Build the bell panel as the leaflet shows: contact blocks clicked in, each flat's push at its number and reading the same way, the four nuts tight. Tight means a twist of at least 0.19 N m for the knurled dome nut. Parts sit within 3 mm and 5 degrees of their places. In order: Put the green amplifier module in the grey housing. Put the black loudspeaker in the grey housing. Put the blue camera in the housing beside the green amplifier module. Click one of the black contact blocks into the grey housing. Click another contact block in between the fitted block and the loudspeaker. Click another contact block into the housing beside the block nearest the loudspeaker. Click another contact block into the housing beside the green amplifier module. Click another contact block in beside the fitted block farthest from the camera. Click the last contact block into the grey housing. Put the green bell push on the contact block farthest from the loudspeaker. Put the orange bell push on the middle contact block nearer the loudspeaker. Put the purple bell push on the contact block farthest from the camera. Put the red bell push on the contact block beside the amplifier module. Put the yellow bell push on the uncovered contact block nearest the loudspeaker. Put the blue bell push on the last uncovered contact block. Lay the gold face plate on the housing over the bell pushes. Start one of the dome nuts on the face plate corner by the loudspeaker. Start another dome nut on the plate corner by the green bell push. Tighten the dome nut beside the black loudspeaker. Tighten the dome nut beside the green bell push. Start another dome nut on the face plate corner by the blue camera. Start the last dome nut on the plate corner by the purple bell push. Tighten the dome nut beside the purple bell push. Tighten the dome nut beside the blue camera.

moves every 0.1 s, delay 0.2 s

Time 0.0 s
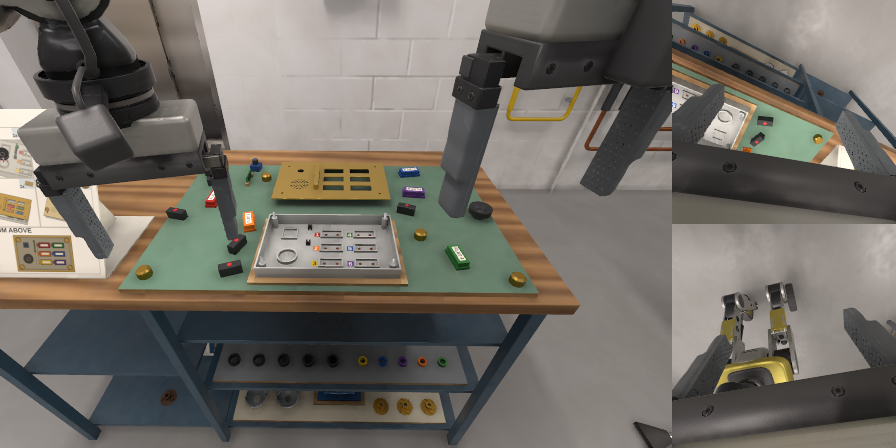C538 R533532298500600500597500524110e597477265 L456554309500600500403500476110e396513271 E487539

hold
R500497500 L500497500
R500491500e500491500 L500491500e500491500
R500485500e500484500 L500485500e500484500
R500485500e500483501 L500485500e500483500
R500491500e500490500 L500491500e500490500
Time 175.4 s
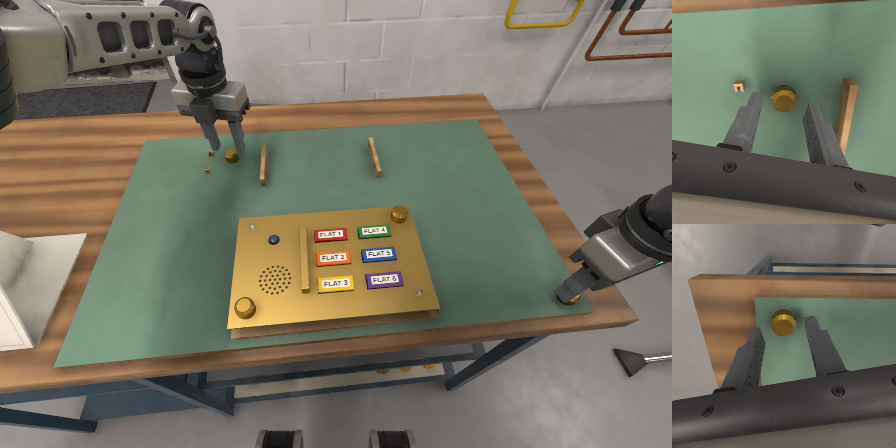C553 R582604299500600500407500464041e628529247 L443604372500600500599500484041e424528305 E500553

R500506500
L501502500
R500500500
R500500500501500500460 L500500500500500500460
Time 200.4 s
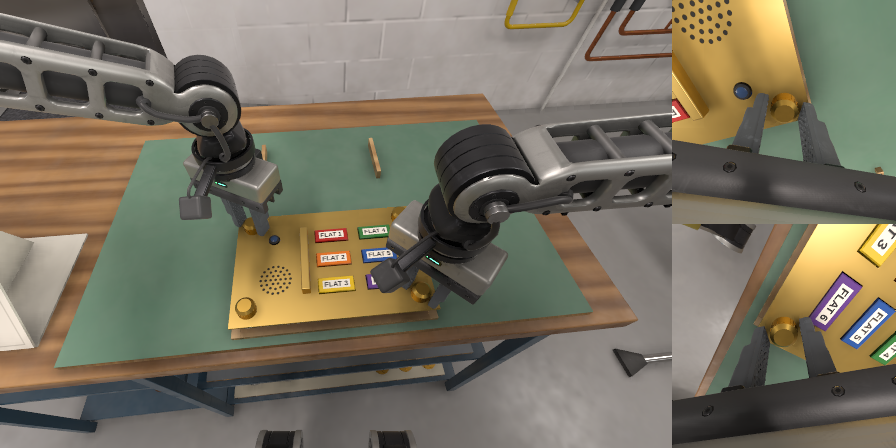C553 R526600296500600500416500554031e598537295 L464600322500600500404500528031e404517295 E500553

R500500500500439500500 L500500500500440500500e501497500
R500500500500440500500 L500500500500439500500
R500500500500440500500e500493501 L500500500500439500500
R500500500500439500500 L500500500500439500500
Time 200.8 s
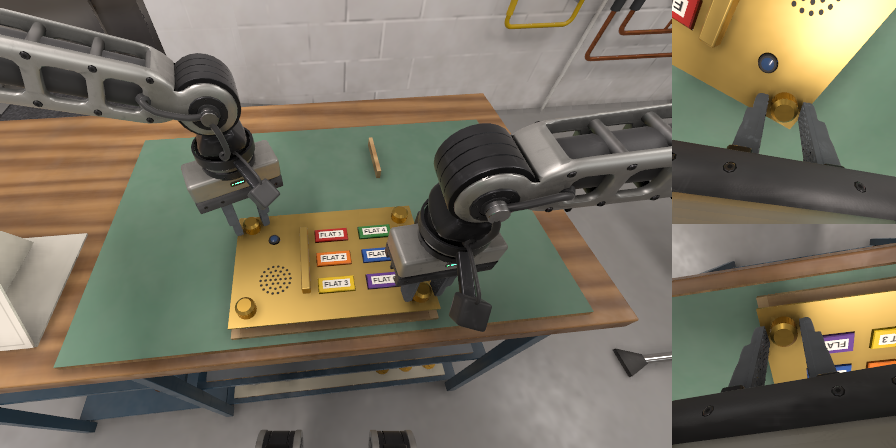C553 R526599296500600500405500469031e598534296 L464599322500600500417500444031e404515295 E500553

R500500500500439500500 L500500500500439500500
R500500500500440500500e499492501 L500501500500439500500e500497499
R500500500500440500500 L500500500500440500500
R500500500500439500500 L500499500500440500500
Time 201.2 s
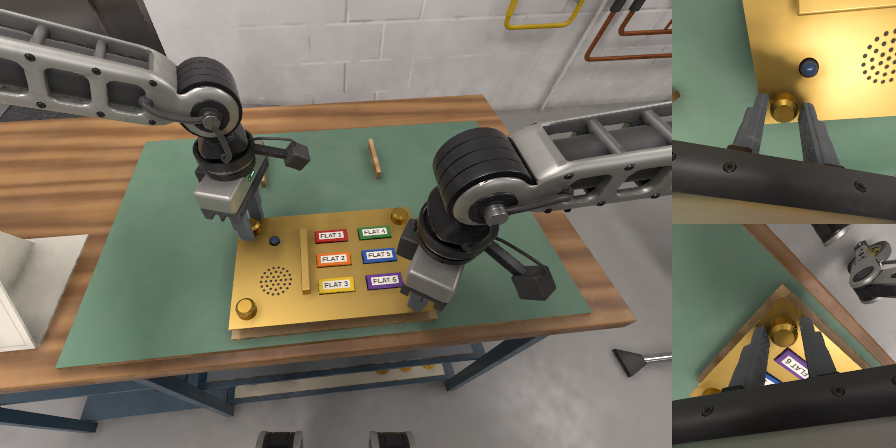C553 R526600296500600500464500407031e597532296 L464600322500600500493500400031e405515296 E500553

R500500500500439500500 L500499499500439500500e502495500
R500500500500440500500 L500500500501439500500
R500500500500440500500e499492501 L500500500501440500500
R500500500500440500500 L500500500500440500500
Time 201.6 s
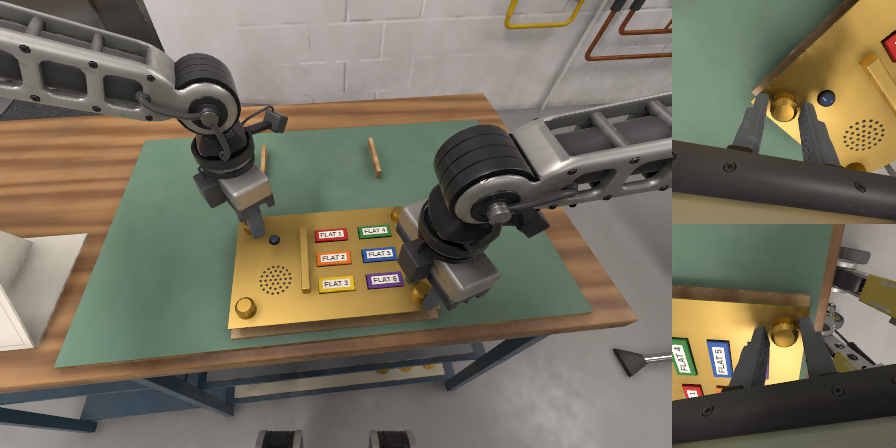C553 R526600296500600500550500414031e597529296 L464599322500600500573500432031e405513295 E500553

R500499500500439500500 L500500500500439500500
R500500500500439500500 L500501500500439500500e502495500
R500500500500440500500 L500500500500439500500
R500500500500440500500e498492501 L500500500500439500500
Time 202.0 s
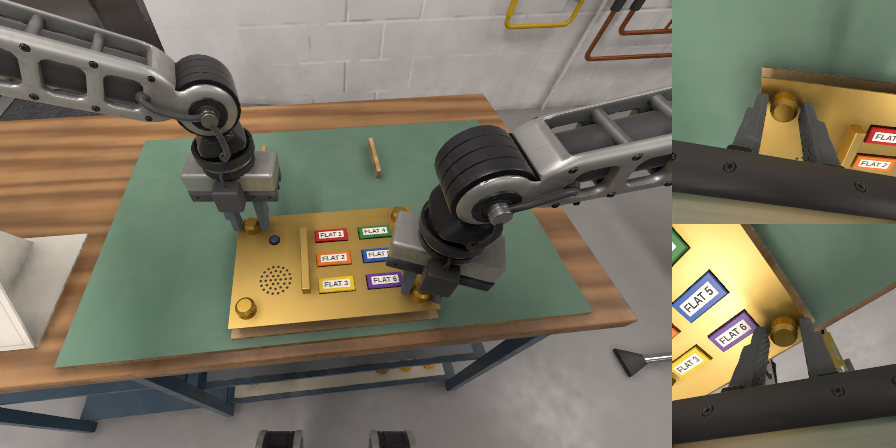C553 R526600296500600500599500485031e596526297 L464599322500600500599500514031e406512295 E500553

R500500500500440500500 L500500500500439500500
R500500500500439499500 L500500500500440500500e503494500
R500500500500439499500 L500500500500440500500
R500500500500444500490 L500500500500443500490
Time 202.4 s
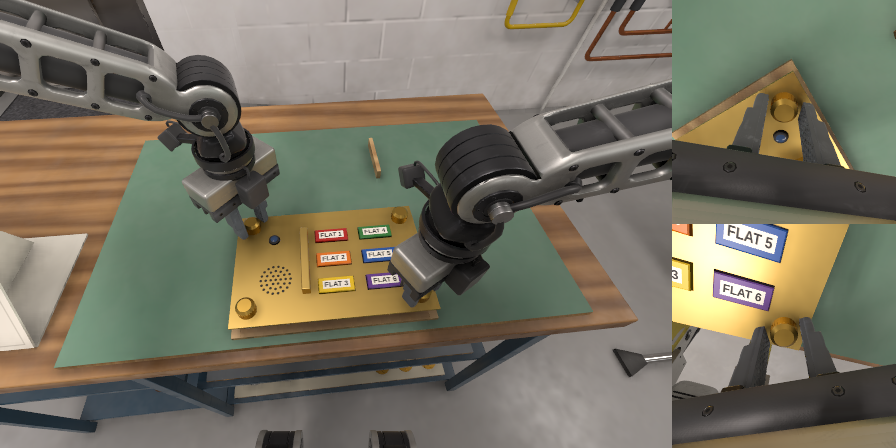C553 R526600296500600500575500567031e596523297 L464600322500600500551500586031e407510296 E500553

R500500500500464500500 L500500500500464500500
L500500500500486500500
R500500500500498500500
R500500500500500500496 L500500500500500500497
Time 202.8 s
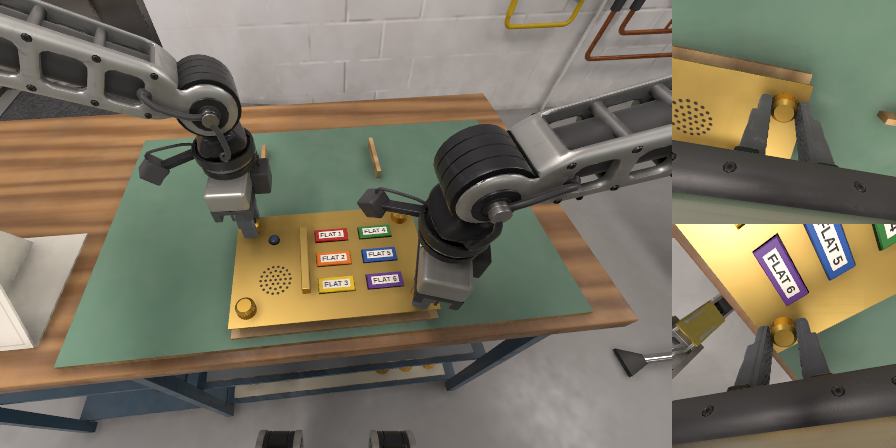C553 R526600296500600500519500598024e595522297 L464599322500600500489500599024e408508296 E500553

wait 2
R500500500500525500500e500499500 L500500500500525500506e500500500
R500500500500550500500 L500500500500550500500
R500500500500560500500 L500500500500560500500
R500500500500560500500 L500500500500561500500
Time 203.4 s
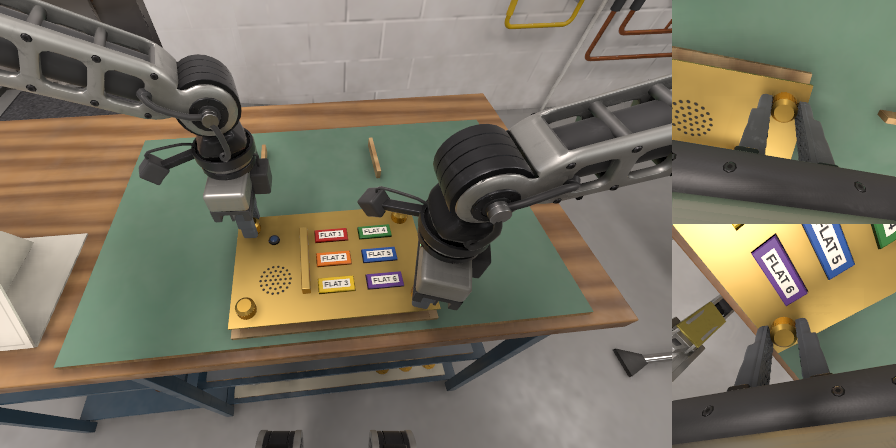C553 R526600296500600500531500595024e595522297 L464599322500600500501500600024e408508296 E500553

R500500500500560500500e502504499 L500500500500561500500e498503500
R500500500500560500500 L500500500500561500500
R500500500500561500500 L500500500500561500500
R500500500500561500500e502505499 L500500500500561500500
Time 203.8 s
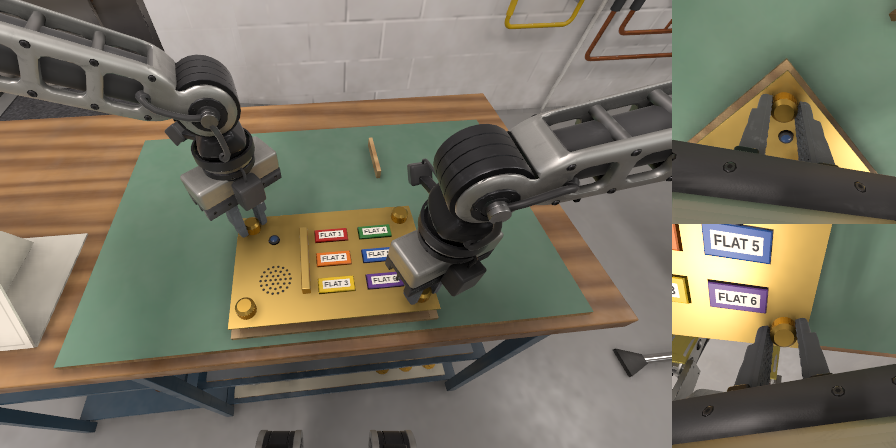C553 R526600296500600500593500536024e596524297 L464600322500600500579500562024e406511296 E500553

R500500500500560500500 L500500500500561500500
R500500500500560500500 L500500500500561500500
R500500500500561500500e501505499 L500500500500561500500e500501500
R500500500500561500500 L500500500500561500500
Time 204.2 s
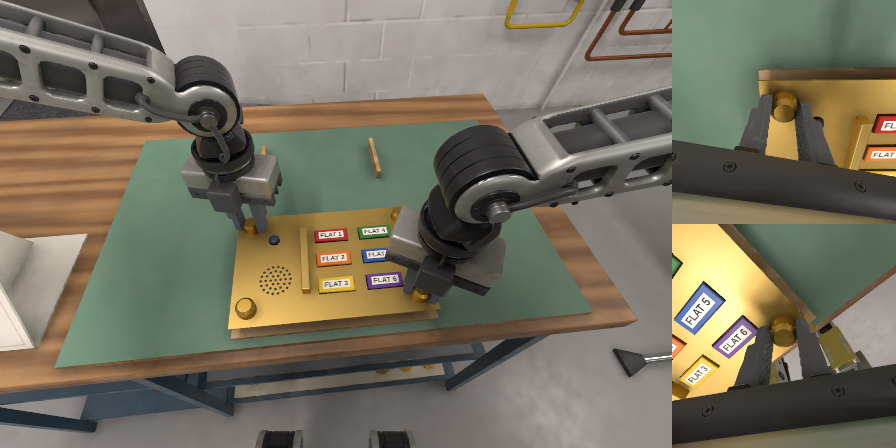C553 R526600296500600500587500451024e596527297 L464600322500600500597500477024e405513295 E500553

R500500500500560500500 L500500500500561500500
R500500500500560500500 L500500500500561500500
R500500500500561500500e501504499 L500500500500561500500e500501500
R500500500500561500500 L500500500500561500500
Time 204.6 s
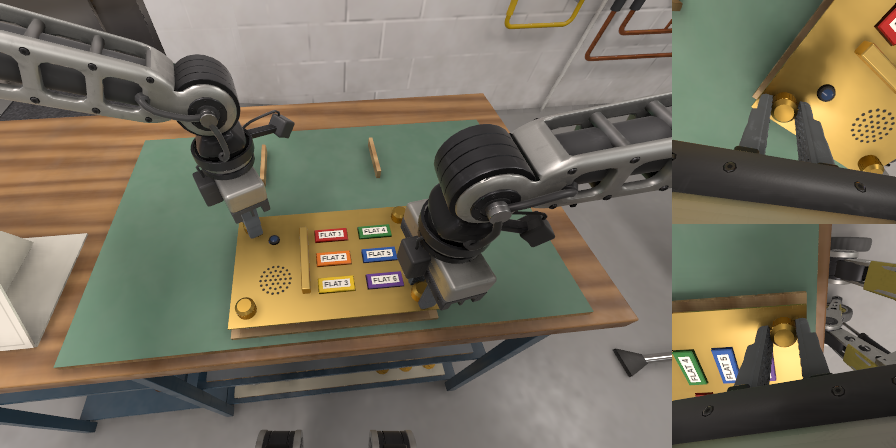C553 R526600296500600500517500401024e597529296 L464599322500600500543500410024e405514295 E500553

R500500500500560500500 L500500500500561500500
R500500500500560500500 L500500500500561500500
R500500500500560500500e501505499 L500500500500561500500e499502500
R500500500500561500500 L500500500500561500500
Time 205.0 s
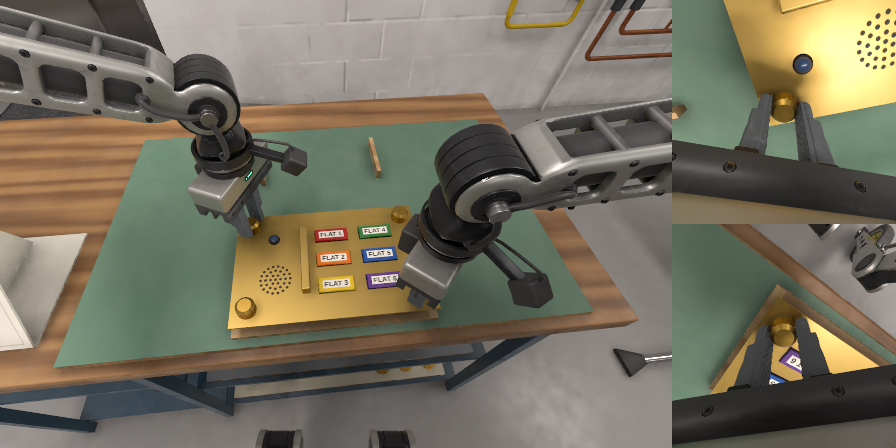C553 R526599296500600500434500425024e597532296 L464599322500600500457500410024e404515295 E500553

R500500500500561500500 L500500500500561500500
R500500500500561500500e501506499 L500500500500560500500e500500500
R500500500500560500500 L500500500500560500500
R500500500500560500500 L500500500500561500500
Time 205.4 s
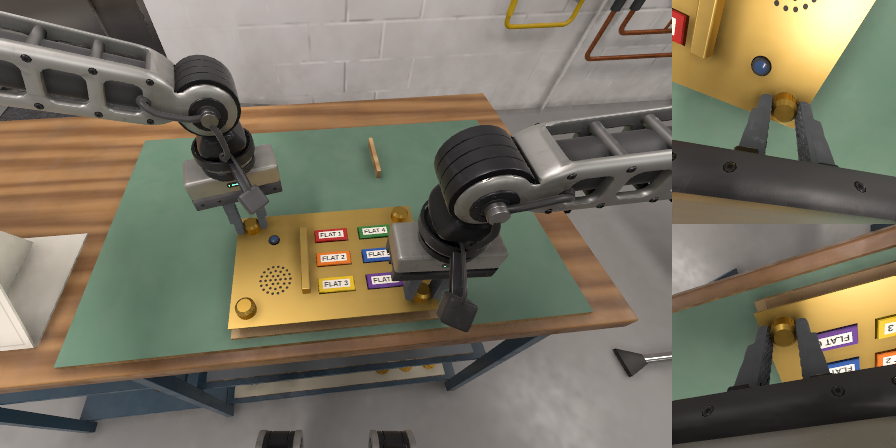C553 R526600296500600500400500504024e598535295 L464600322500600500403500478024e404516295 E500553

R500500500500561500500e502507498 L500500500500561500500
R500500500500557500510 L500500500500557500510
R500500500500536500507 L500500500500536500507
L500500500500514500500
